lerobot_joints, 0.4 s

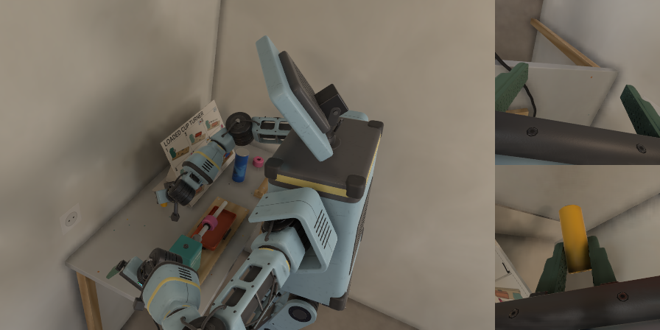R joints 91 -4 -119 72 47 -85 -51, 544 -31 83, 60 -41 -69, 58 82 3, 25. L joints 64 89 -80 132 39 -53 -21, 380 399 149, 55 2 -83, 83 11 55, 110. Torso joints 505. Base. Camera -65 911 1135, 24 -76 -61, -90 -40 14
{"right_j1.pos": 90.9, "right_j2.pos": -4.0, "right_j3.pos": -118.9, "right_j4.pos": 72.3, "right_j5.pos": 46.6, "right_j6.pos": -84.6, "right_j7.pos": -51.4, "right_grip.pos": 23, "left_j1.pos": 64.0, "left_j2.pos": 88.8, "left_j3.pos": -79.8, "left_j4.pos": 132.4, "left_j5.pos": 39.2, "left_j6.pos": -52.6, "left_j7.pos": -21.3, "left_grip.pos": 100, "t1.pos": 505.3, "forward.pos": 0.0, "left.pos": 0.0, "turn_left.pos": 0.0}

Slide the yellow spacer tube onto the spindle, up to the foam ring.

{"right_j1.pos": 93.2, "right_j2.pos": 6.7, "right_j3.pos": -110.4, "right_j4.pos": 88.4, "right_j5.pos": 53.5, "right_j6.pos": -85.8, "right_j7.pos": -43.3, "right_grip.pos": 20, "left_j1.pos": 64.0, "left_j2.pos": 88.8, "left_j3.pos": -79.8, "left_j4.pos": 132.4, "left_j5.pos": 39.2, "left_j6.pos": -52.6, "left_j7.pos": -21.2, "left_grip.pos": 100, "t1.pos": 505.3, "forward.pos": 0.0, "left.pos": 0.0, "turn_left.pos": 0.0}
